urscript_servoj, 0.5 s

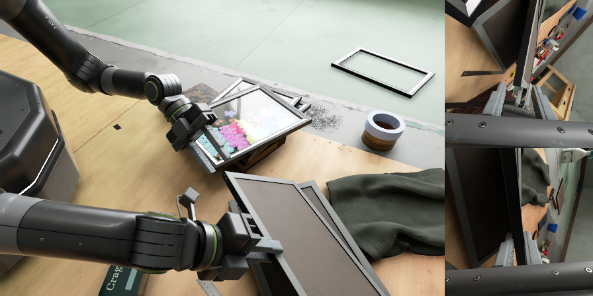R joints 59 -18 20 28 -22 47, 732 164 172, 63 56 -54, 34 43 84, 15. L joints -1 24 106 45 -41 -78, 557 288 187, 85 -32 -43, 53 40 75, 40. Torso joints 43. Camera 771 -75 647, -34 62 -70, 88 48 0
servoj([1.0262, -0.3157, 0.3420, 0.4883, -0.3864, 0.8249]) # right
rq_move(220) # right
servoj([-0.0135, 0.4198, 1.8439, 0.7864, -0.7165, -1.3606]) # left
rq_move(162) # left
set_torso([0.043])

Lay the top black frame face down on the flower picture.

servoj([1.0216, -0.3162, 0.3523, 0.4787, -0.3923, 0.8328]) # right
rq_move(224) # right
servoj([-0.0774, 0.3282, 1.7802, 0.8847, -0.4337, -1.6106]) # left
